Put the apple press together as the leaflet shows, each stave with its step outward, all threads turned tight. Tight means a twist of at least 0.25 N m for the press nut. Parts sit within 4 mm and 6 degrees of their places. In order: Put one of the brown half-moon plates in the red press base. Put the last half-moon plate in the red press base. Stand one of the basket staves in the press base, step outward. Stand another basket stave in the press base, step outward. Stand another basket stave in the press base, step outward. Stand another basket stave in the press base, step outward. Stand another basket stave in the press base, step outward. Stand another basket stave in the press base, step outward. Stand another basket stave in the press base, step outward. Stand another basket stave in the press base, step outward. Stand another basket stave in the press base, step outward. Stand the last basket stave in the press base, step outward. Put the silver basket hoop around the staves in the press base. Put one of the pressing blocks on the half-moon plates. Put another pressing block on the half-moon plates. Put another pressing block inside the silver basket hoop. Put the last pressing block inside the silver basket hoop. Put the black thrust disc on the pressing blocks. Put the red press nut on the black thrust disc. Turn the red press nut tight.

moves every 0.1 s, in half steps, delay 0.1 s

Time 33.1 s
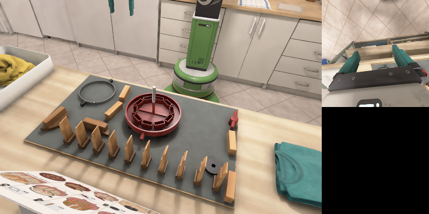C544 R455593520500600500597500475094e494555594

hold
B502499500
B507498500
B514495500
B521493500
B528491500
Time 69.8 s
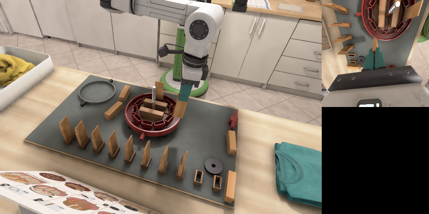C544 R520604376491600502525500597007e462545436

R471502603501588502500e459472579
R477522587502574499500e466490568
R484540565502554499500
R491544536502532499500
R497534515500514500500
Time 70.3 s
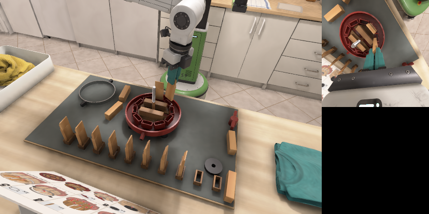C544 R515608397493599508577500564007e455542450

R500520503
R498510501
R500504500
hold
hold
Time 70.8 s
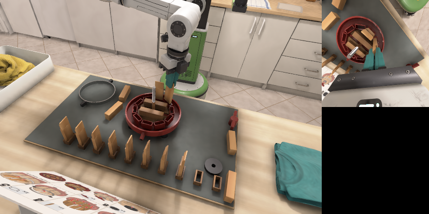C544 R514613399494599508580500559007e454545451

hold
R500502500
R500506500
R502508499
R503506497
R505504496
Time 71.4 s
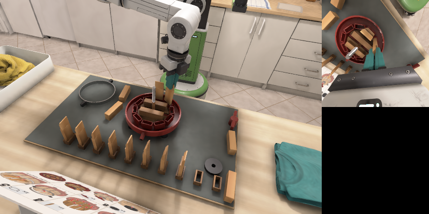C544 R514614399494599508580500560007e454546450

R502504499497500497500
R498506501496500495500
R495508504492500494500
R497508505492500494500
R497506505492500494500
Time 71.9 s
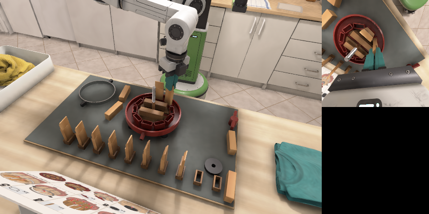C544 R514616399497600505580500560007e452548452

R497506505493500495500
R497508505495500497500
R498510504496500498500
R498510504497500497500
R498510501
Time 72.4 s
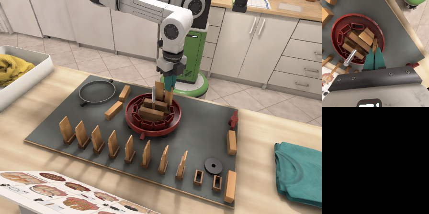C544 R513618400500600500580500560007e450551457

R500512500
R500510500
hold
hold
R500502500500500500517
Re503492497
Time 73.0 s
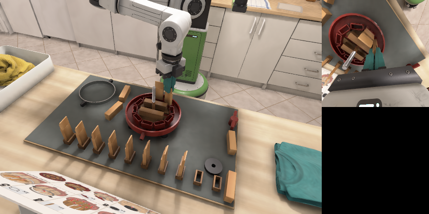C544 R513620400501600500580499560007e449554458

hold
hold
hold
hold
R500494500
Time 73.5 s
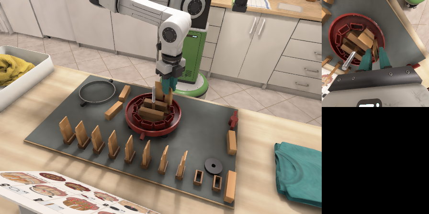C544 R513621400501600500580499560024e449553458

R500476500
R500452500
R500420497501502502500
R502406480501508502500
R508418444500522500500e530444464
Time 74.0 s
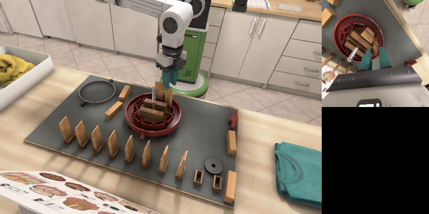C544 R513611400501600500581499559024e450547459

R514446408500536500500
R516476385500544500500
R516498377500548500500
R515508372498550501500e558502407
R515510372498550501500e563504410
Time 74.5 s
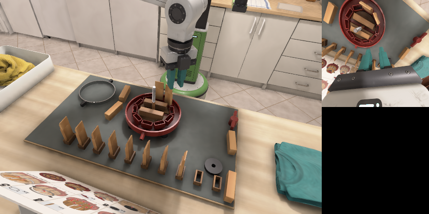C544 R516599377501600501595499531024e460539442

R517510374498548501500e570508412
R517512374498548501500e574518414
R515516375498548501500e581524416
R513532385498546501500e582534423
R511568410498536501500e565550440
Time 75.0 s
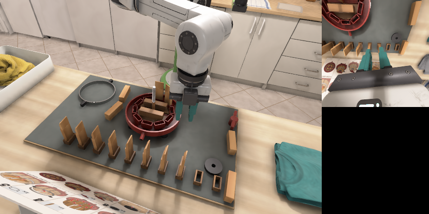C544 R521602344500600501599500488024e479542419

R505594441498522501500e542560457
R501600473498510501500e516558476
R501588492e499550493
R498564501e493532501
R498538501
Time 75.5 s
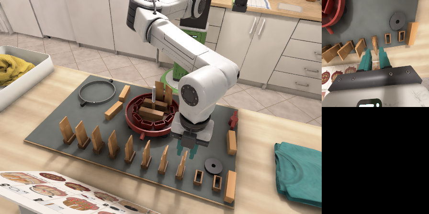C544 R523622330500600501595500469024e489555409

R498518501
R500510500
hold
hold
hold
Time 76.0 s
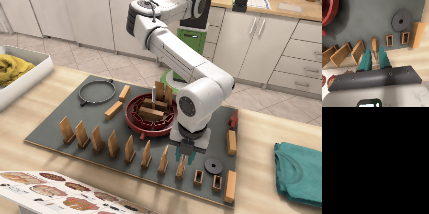C544 R522628330500600500595500470024e489558408

R499500498
R497500497500500500476
hold
hold
hold
hold
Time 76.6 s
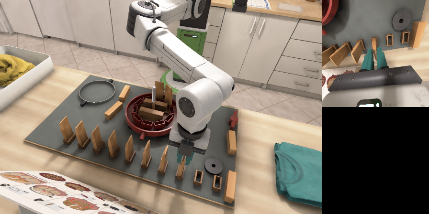C544 R522628330500600500595500470010e489559408

hold
R500496500
R500478500
R501456502500498500500
R499428511500486500500
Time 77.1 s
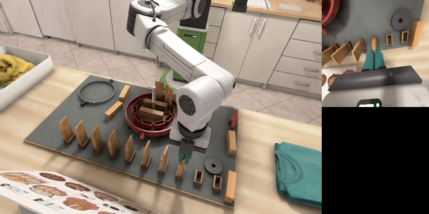C544 R522625329500600500595500470007e489558408

R498414520500468500500e486452517
R496424535500440500500e474456525
R496452548500420500500e462472532
R495478554499410498500e453488537
R497488552496408498500e451496538
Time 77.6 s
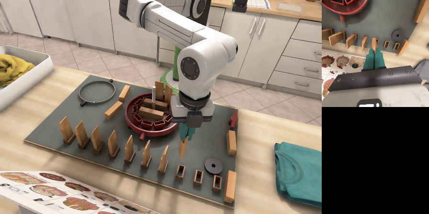C544 R521609338500600499599500517007e483548414

R497496552496408498500e453506537
R497500552497408497500e454512539
R497500552499408496500e459516535
R497500555498408494500e460514536
R497500555498408494500e463514536
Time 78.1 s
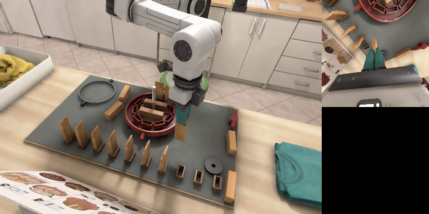C544 R520608351504600498553500585007e471550424

R497500555499408496500e467518533
R497498555499408496500e472518529
R497500555500408494500e475520526
R495500556502408496500e478514526
R495500556502408499500e481512524
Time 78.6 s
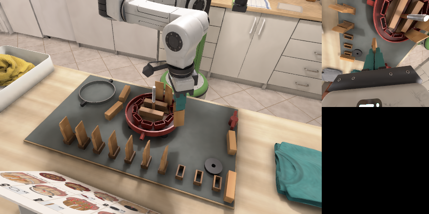C544 R519608366509600502473500596007e463554432

R494498555502408499500e482512523
R494500555502408499500e486516517
R494502555500408500500e484514521
R494506555500410500500
R493508548500420500500
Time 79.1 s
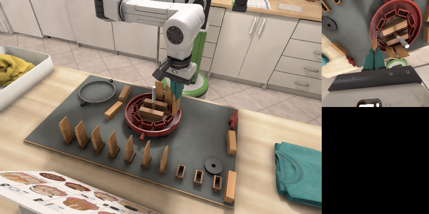C544 R518609381505599509410500544007e458558438

R495512538500434500500
R496516527501454502500
R497516515501472502500e495506507
R501514507500486500500
R500508503
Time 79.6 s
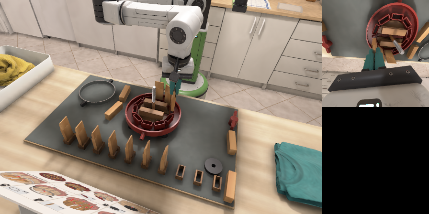C544 R516612388500599510400500500007e455562442

R500504500
hold
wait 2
R500502503
R500506503
R500508503
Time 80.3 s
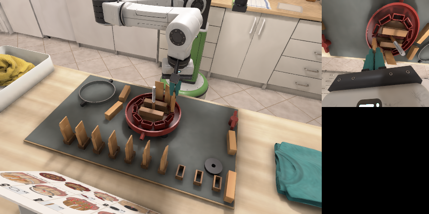C544 R516613388500599510400500499007e455563442

R500506497
R500504494
R499504498497500500500
R498506501493500498500
R498508504490500498500
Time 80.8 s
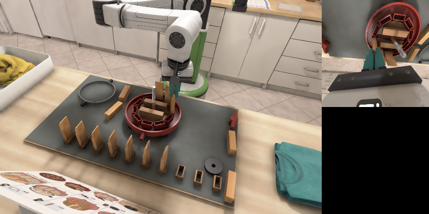C544 R516615388500600510400500499007e455564442

R500508506492500499500
R500506506490500501500
R500508506492500499500
R500508506493500501500
R500508506494500500500
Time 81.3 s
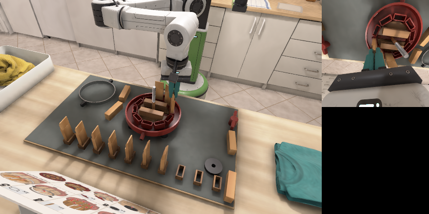C544 R516617390501600503400501499007e453567446

R501510504
R500512503
R500512500498500501500
R500510500
hold
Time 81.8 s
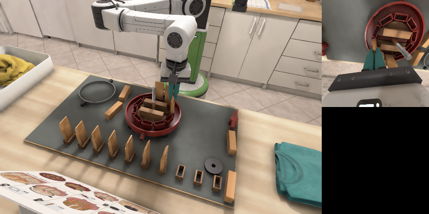C544 R516620390501600500400501499007e452570448

hold
R500500500500500500517
hold
hold
hold
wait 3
